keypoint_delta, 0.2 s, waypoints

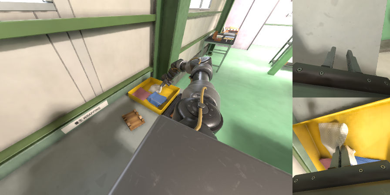R 152 559 795, -40 88 26, 71 48 -52, 3. L -497 442 -229, -1 100 0, -87 0 -50, 31. Base. Head -58 42. Camera 624, 0 67 74, 100 0 0

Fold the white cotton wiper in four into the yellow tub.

R505515496505504497499500502 L500500500 B500500500
